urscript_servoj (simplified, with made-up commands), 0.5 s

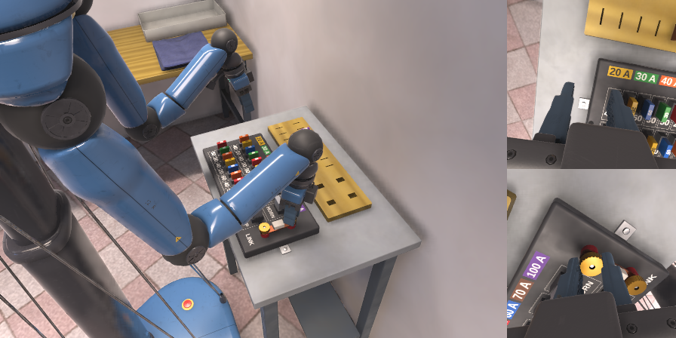R joints -18 9 97 3 -113 64, 436 -89 69, -14 0 -99, -70 -71 10, 25. L joints 19 4 116 4 -109 -17, 466 330 147, 21 0 -98, 0 -100 0, 40. Torso joints 790. Base. Camera 188 -635 806, 20 70 -69, 94 -34 -7
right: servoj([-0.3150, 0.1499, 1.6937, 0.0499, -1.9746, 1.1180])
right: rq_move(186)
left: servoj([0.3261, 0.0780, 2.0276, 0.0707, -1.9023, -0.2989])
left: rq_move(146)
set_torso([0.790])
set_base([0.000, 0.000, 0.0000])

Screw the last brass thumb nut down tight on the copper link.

right: servoj([-0.3136, 0.1493, 1.6933, 0.0467, -1.9746, 1.6652])
right: rq_move(209)
left: servoj([0.3208, 0.0781, 2.0287, 0.0679, -1.9033, -0.2949])
set_base([0.000, 0.000, 0.0001])
